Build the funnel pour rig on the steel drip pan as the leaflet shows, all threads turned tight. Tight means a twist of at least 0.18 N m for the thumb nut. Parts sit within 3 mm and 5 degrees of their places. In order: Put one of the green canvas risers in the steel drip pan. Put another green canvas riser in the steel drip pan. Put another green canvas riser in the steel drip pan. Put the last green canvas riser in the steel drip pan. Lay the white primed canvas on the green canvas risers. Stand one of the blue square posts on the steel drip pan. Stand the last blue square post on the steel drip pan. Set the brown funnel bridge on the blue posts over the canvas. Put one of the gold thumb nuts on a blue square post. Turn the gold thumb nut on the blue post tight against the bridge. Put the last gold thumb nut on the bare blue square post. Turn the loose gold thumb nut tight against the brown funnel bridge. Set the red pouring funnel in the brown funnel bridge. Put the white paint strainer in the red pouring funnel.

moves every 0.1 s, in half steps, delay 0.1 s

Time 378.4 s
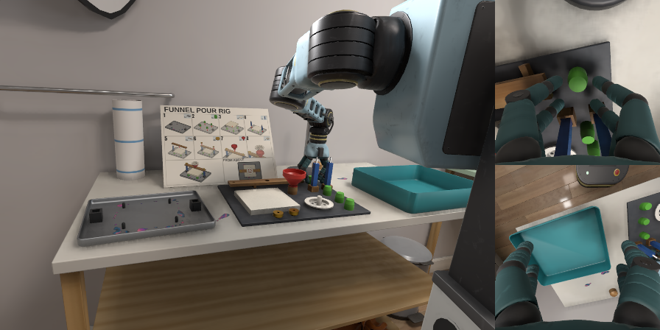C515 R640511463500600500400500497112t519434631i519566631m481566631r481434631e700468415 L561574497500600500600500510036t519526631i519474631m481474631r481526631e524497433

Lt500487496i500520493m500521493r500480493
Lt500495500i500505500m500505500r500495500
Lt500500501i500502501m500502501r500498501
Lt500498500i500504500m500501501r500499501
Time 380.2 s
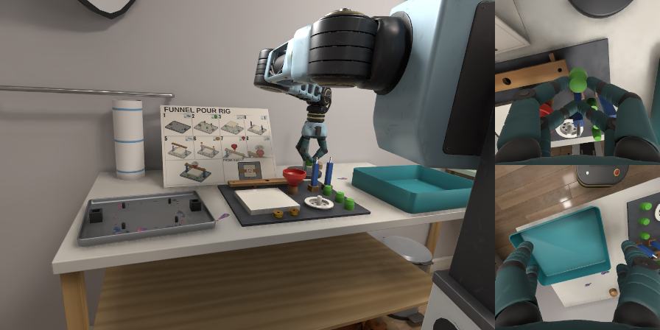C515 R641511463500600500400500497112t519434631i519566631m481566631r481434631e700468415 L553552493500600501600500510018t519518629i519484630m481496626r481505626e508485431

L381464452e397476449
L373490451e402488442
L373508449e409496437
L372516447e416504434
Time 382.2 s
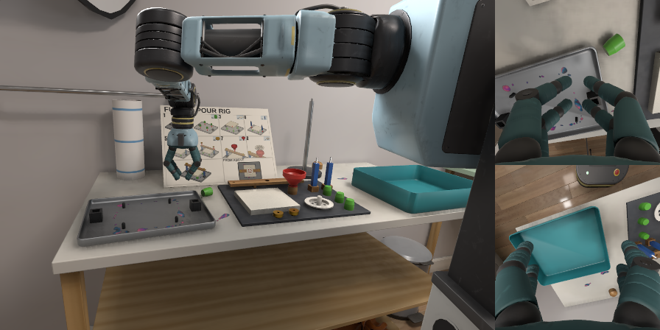C515 R640511463500600500400500497112t519434631i519566631m481566631r481434631e699468416 L453561445501600500600499510015t519516631i519484631m481485631r481515631e463485372

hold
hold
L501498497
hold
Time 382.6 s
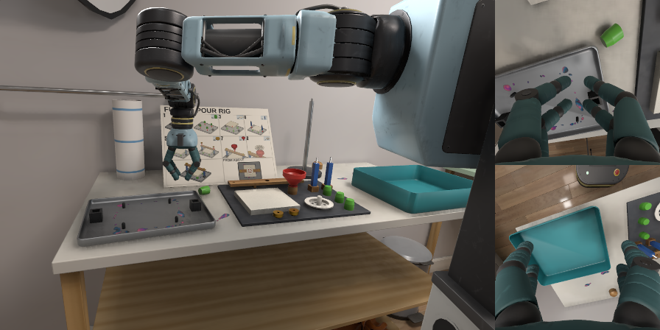C515 R640511463500600500400500497112t519434631i519566631m481566631r481434631e699468416 L453561445500600500600500510016t519516631i519484631m481485631r481516631e463485372

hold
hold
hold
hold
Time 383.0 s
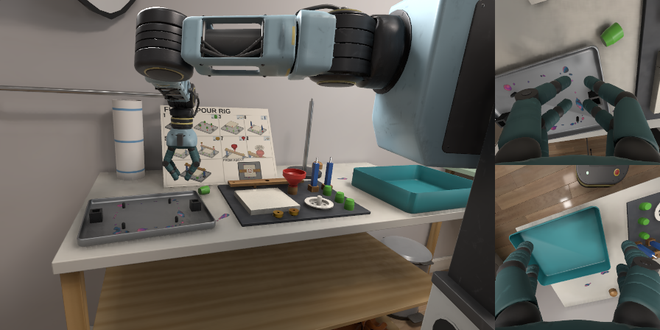C515 R640511463500600500400500497112t519434631i519566631m481566631r481434631e699468416 L453561445500600500600500510016t519516631i519484631m481485631r481516631e463485372

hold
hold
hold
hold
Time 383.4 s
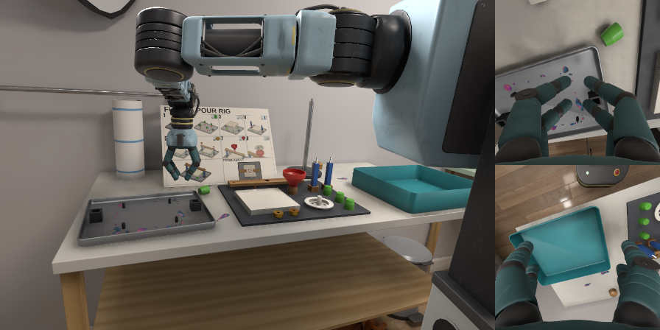C515 R640511463500600500400500497112t519434631i519566631m481566631r481434631e699468416 L453561445500600500600500510016t519516631i519484631m481485631r481516631e463485372

hold
hold
hold
hold
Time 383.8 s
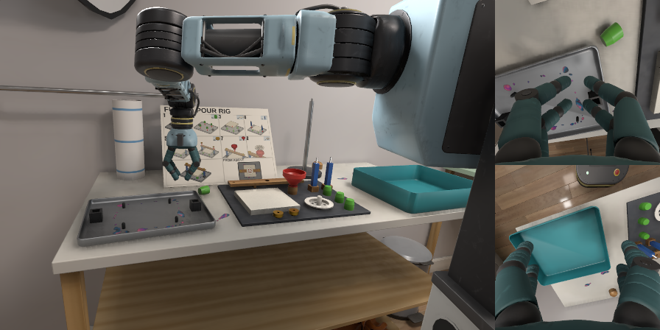C515 R640511463500600500400500497112t519434631i519566631m481566631r481434631e699468416 L453561445500600500600500510016t519516631i519484631m481485631r481516631e463485372

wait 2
Le501502502
Le501502502
Le501500502
Le501500502
Le501500502
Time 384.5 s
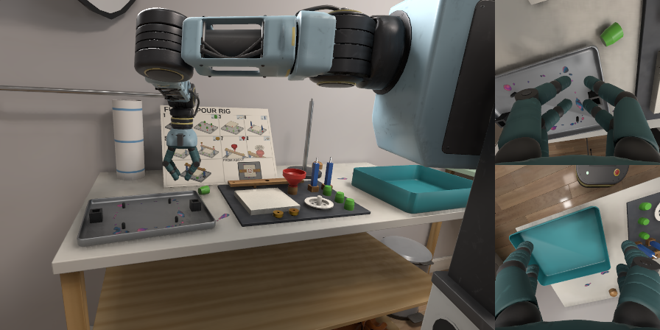C515 R640511463500600500400500497112t519434631i519566631m481566631r481434631e699468416 L453561445500600500600500510016t519516631i519484631m481485631r481516631e463485372

L504498500502502499500t500507500i500493500m500492500r500508500e500500500
L511500510511512500500t500512500i500488500m500487500r500513500e499498494
L517502519522524501500r500511500e500496485
L522504525529530500500m500493500e500496480
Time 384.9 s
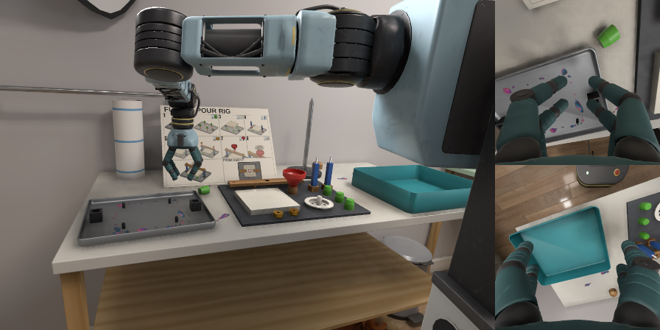C515 R640511463500600500400500497112t519434631i519566631m481566631r481434631e699468416 L454561447500600506600499504035t519526631i519475631m481475631r481525631e463485371

L523504527530532500500e497494479
L523504527531534497500e499496483
L523504527531534497500
L522506525531534495500
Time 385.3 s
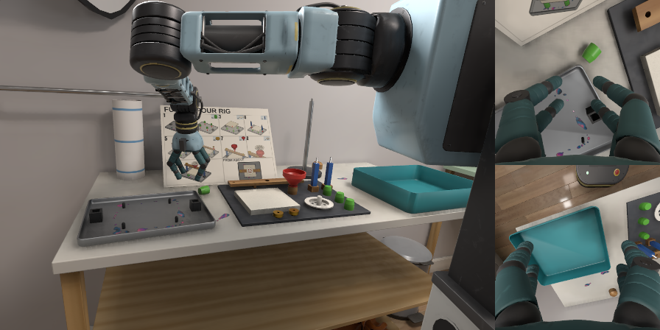C515 R640511463500600500400500497112t519434631i519566631m481566631r481434631e700467416 L459562453505597524598500483039t519528631i519472631m481472631r481528631e463484367

L520504526532532493500
L520504526531532491500
L518504525530534489500
L518506525530534489500
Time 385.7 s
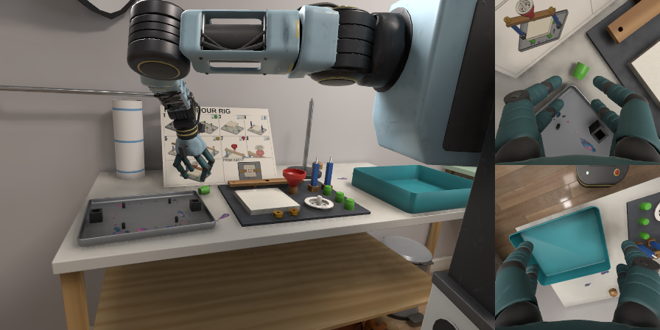C515 R640511463500600500400500497112t519434631i519566631m481566631r481434631e700468416 L462563458516591539593499463039t519528631i519472631m481472631r481528631e463484366

L518506527529534487500
L518506527528534485500
L516506526526532484500e502514530
L515506524526530484500e504530529
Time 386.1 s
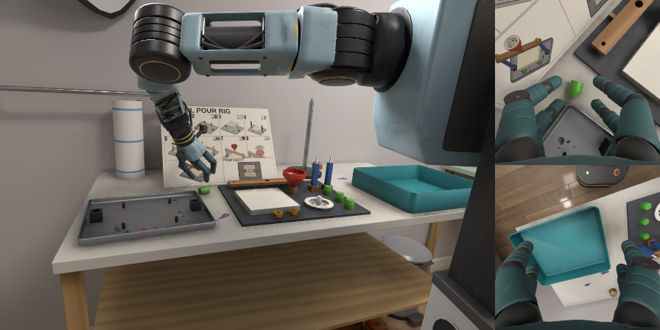C515 R640511463500600500400500497112t519434631i519566631m481566631r481434631e699468416 L466564463533581549583499444040t519528631i519472631m481472631r481528631e463485370

Re499500503 L514506522522528486500e505544522
Le505552507
L506500504507510495500e523628472
Re502498505 Le568710466
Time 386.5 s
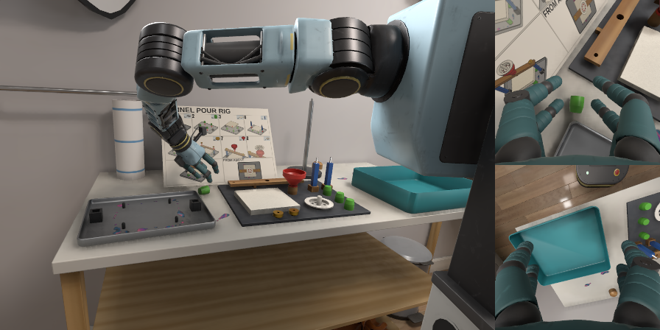C515 R640511463500600500400500497112t519434631i519566631m481566631r481434631e699468415 L470564468545574550574500432040t519528631i519472631m481472631r481528631e464491373

hold
hold
hold
hold
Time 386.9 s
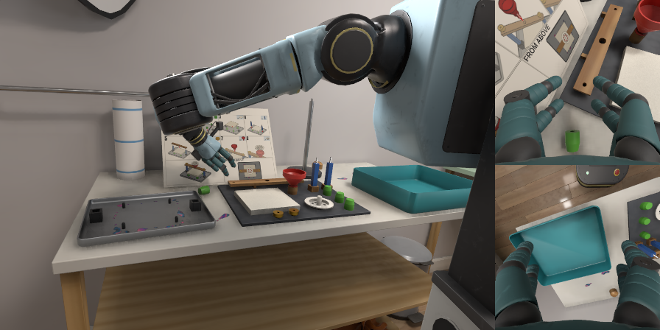C515 R641512463500600499400500497112t519434631i519566631m481566631r481434631e700468415 L474564471549572549570500429040t519528631i519472631m481472631r481528631e471513371

hold
hold
hold
L503516507505500498500
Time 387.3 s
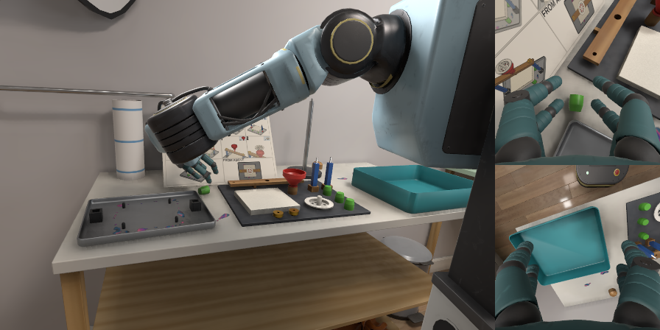C515 R640511463500600500400500497112t519434631i519566631m481566631r481434631e699468416 L467566466545573551575500434040t519528631i519472631m481472631r481528631e472517368

L501538506510500493500
L500552504
L499548503
L503530501
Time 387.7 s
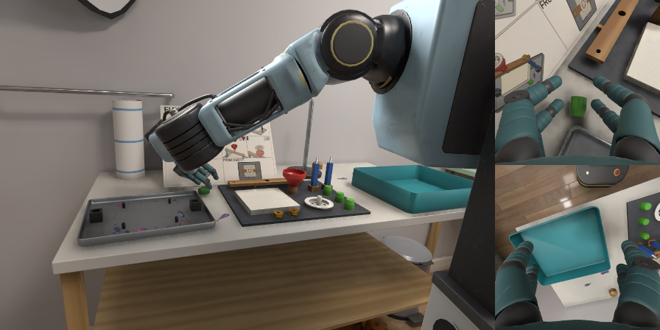C515 R640511463500600500400500497112t519434631i519566631m481566631r481434631e699468416 L467574467548570554575500434040t519528631i519472631m481472631r481528631e475521370

hold
L502502499
hold
hold
L499500494
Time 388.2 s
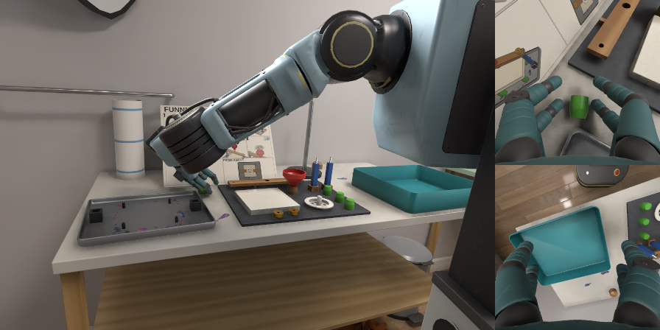C515 R640511463500600500400500497112t519434631i519566631m481566631r481434631e699468416 L467575468547570554575500434040t519528631i519472631m481472631r481528631e476522371

L498500490
hold
L501498493
hold
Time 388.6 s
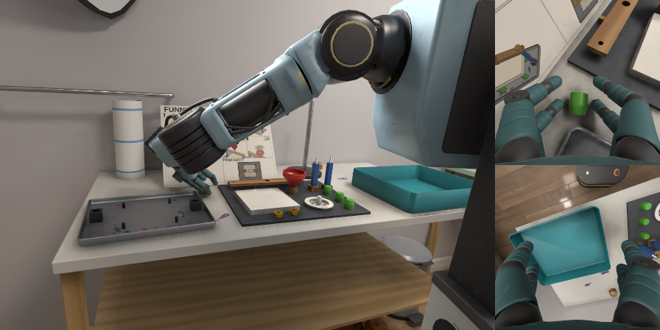C515 R640511463500600500400500497112t519434631i519566631m481566631r481434631e699468416 L467575467547570554575500434040t519528631i519472631m481472631r481528631e475522370

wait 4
L502498499
L503496501
hold
L504498498
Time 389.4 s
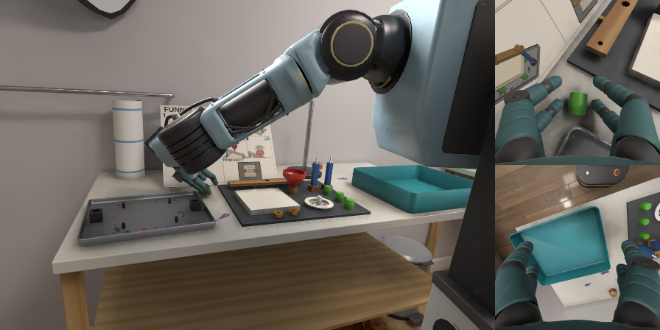C515 R640511463500600500400500497112t519434631i519566631m481566631r481434631e699468416 L467575467547570554575500434040t519528631i519472631m481472631r481528631e475522370

hold
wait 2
Lt500488500i500512500m500512500r500488500
Lt500497499i500504499m500504499r500496499
Lt500493498i500511498m500511498r500489498
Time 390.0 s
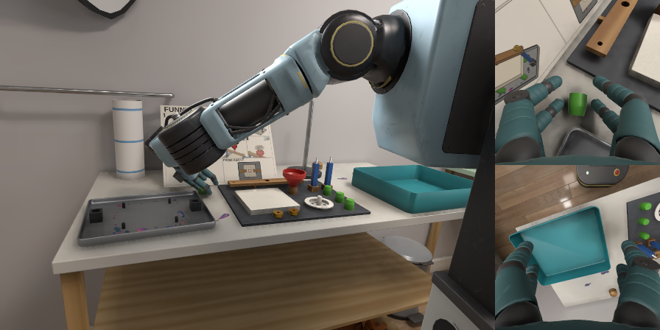C515 R640511463500600500400500497112t519434631i519566631m481566631r481434631e699468416 L467575467547570554575500434030t519522631i519477631m481477631r481523631e475522370

Lt500495500i500505500m500505500r500495500
Lt500496501i500503501m500503501r500497501
Lt500497501i500502501m500497501r500502501
Lt500499499i500503499m500505498r500495498
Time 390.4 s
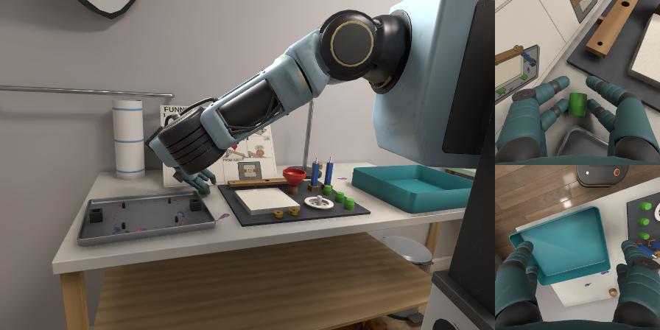C515 R640511463500600500400500497112t519434631i519566631m481566631r481434631e699468416 L467575467547570554575500434019t519517631i519482631m481479631r481521631e475522370

Lt500494497i500511496m500513495r500487495
Lt500490495i500517492m500520492r500480492
Li500514494
Lt500495498
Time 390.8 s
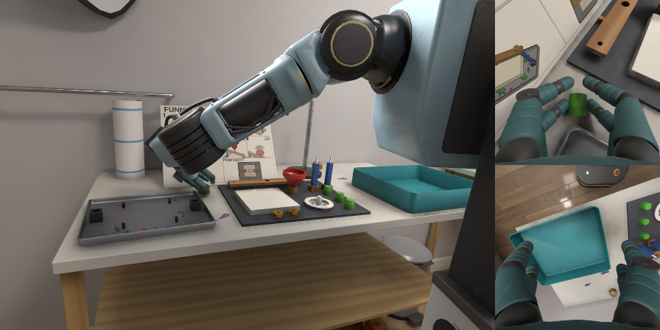C515 R640511463500600500400500497112t519434631i519566631m481566631r481434631e699468416 L467575467547570554575500434000t519510628i519494626m481482630r481519630e475522370

Lt500499500i500503499
Lt500504502i500494503m500509498r500491497
Lt500508503i500489504m500503499r500497499
Lt500505502i500492503m500506498r500494498
Lt500498499i500503499m500514495r500486495
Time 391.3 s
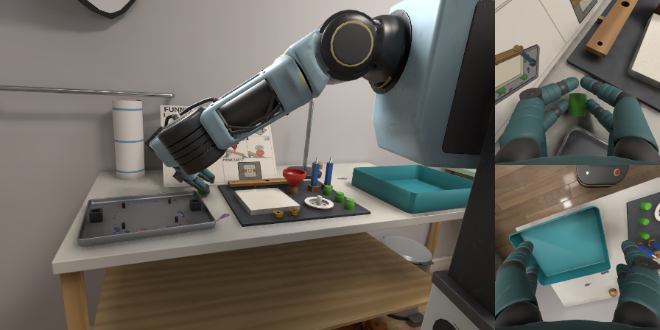C515 R640511463500600500400500497112t519434631i519566631m481566631r481434631e699468416 L467575467547570554575500434008t519514629i519490628m481481631r481520630e475522370

Lt500492497i500511495m500519493r500481493
Lm500518493
Li500506497
Lt500501500i500499500m500513495r500485495
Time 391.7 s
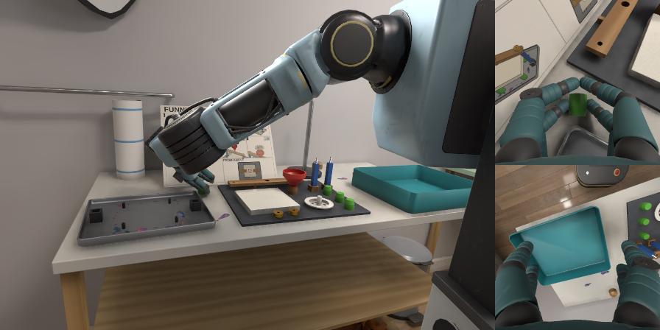C515 R640511463500600500400500497112t519434631i519566631m481566631r481434631e699468416 L467575467547570554575500434000t519509627i519496625m481482630r481519630e475522370

L501486497t500507503i500490504m500503499r500496499
L501466497t500508502i500489504r500497499
L498448495499498503500t500502501i500497502m500509498r500490497
L494436485493492505500t500494498i500509497m500517494r500482494
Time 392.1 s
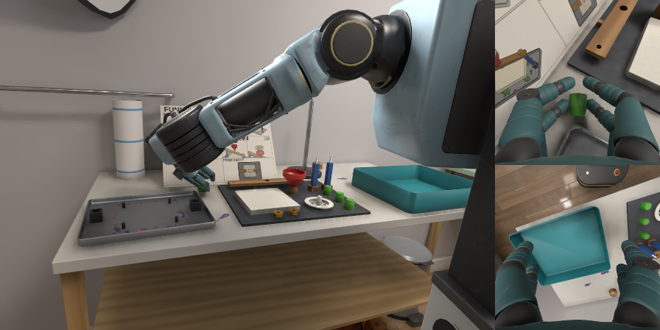C515 R640511463500600500400500497112t519434631i519566631m481566631r481434631e699468416 L467571467547570554575501434012t519515629i519488629m481481630r481520631e474520368

L487442475485488511500t500492497i500512495m500518493r500481493
L483458466479482516500
L478478460474480520500i500504498
L477490458471478519500t500501500i500499500m500514495r500486495
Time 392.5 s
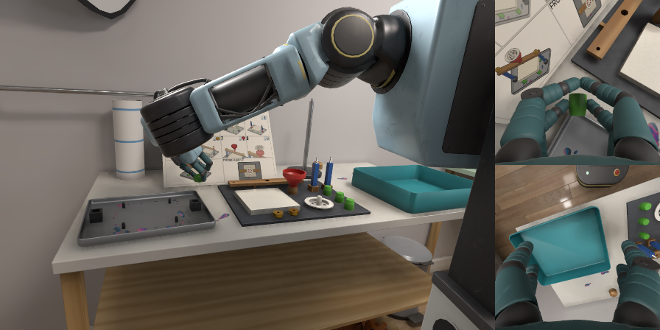C515 R640511463500600500400500497112t519434631i519566631m481566631r481434631e699468416 L463563461535580550582501442000t519509627i519496626m481482630r481519631e470511362

L475498459469478520500t500507503i500489504m500504499r500496499
L473504457469476518500t500508503i500489504m500503499r500497499
L473506457469476518500t500502501i500497501m500509497r500490497
L470508456468476516500t500493497i500509496m500517493r500482493
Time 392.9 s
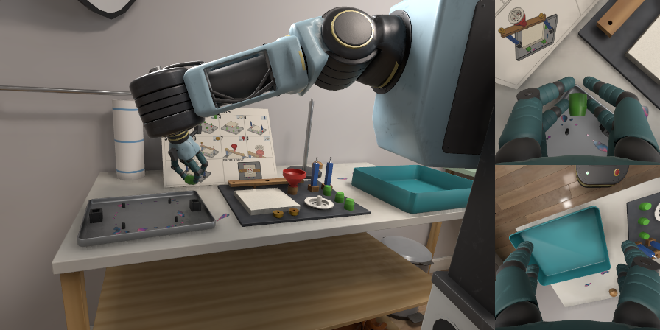C515 R640511463500600500400500497112t519434631i519566631m481566631r481434631e699468416 L458564454518591537589501455012t519516630i519488629m481481630r481520631e467505359

L470510456467478515500i500512495m500518493r500481493
L470510456466478513500i500509496
L470512456466478513500i500504498
L470512456465476511500t500504502i500494503m500509498r500491497
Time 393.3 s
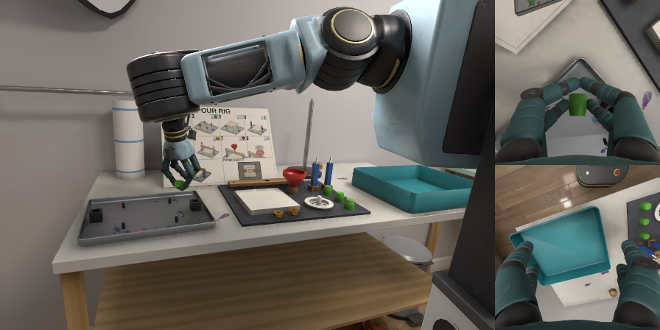C515 R640511463500600500400500497112t519434631i519566631m481566631r481434631e699468416 L452567446507598520595500467000t519509627i519496625m481482630r481519631e466499361

L470512456465476509500t500508503i500488505m500502500r500497499
L470512456465478509500i500489504
L469512455464478507500t500500499i500499500m500510497r500490497
L465510450464478507500t500492497i500511495m500518493r500482493
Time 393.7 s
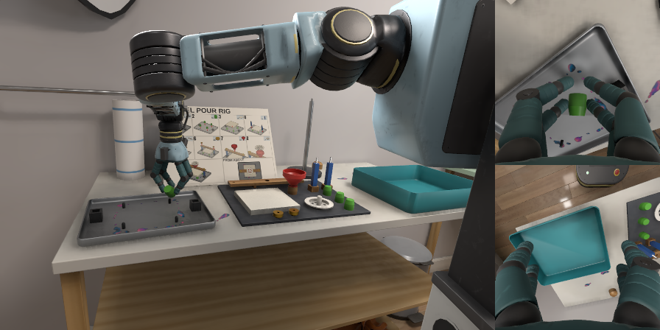C515 R640511463500600500400500497112t519434631i519566631m481566631r481434631e699468416 L446570438500600498598499481013t519516630i519487629m481481631r481519631e464489369

L462506449464476507500i500513494m500519492r500481492
L466508452465476505500i500509496m500518493r500482493
L471510458466478502500
L474512461470480500500t500504502i500494503m500509497r500491497
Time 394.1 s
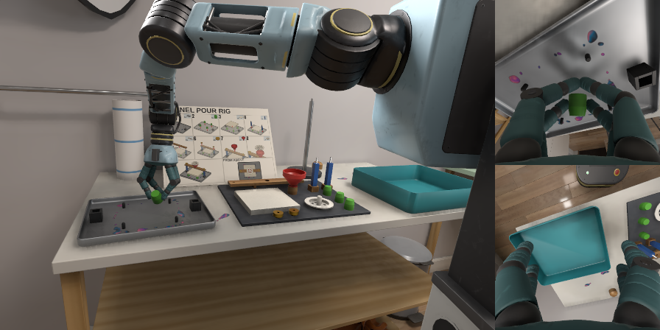C515 R640511463500600500400500497112t519434631i519566631m481566631r481434631e699468416 L439572429499597476600500496000t519509627i519496625m481482630r481519631e466476383

L481508471477486502500t500508503i500489504m500503499r500497499
L490504483487492501500
Lt500500499i500499500m500510497r500490497
Lt500492497i500510496m500517494r500482494
